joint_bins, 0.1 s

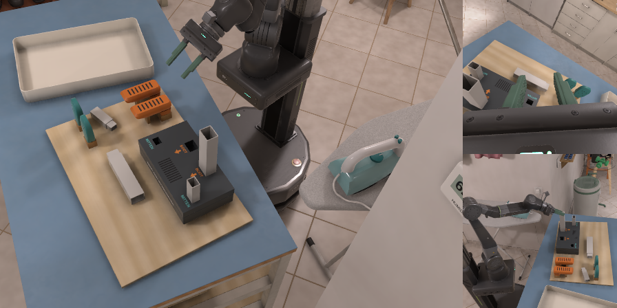R joints -30 7 101 -58 31 47, 569 135 375, 85 -3 -52, 19 -91 36, 42. Torso joints 422. Base. Camera 1171 887 1278, -45 -40 -80, -72 69 6

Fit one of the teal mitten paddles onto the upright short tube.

140 131 115 171 131 74 98 128 128 128 128
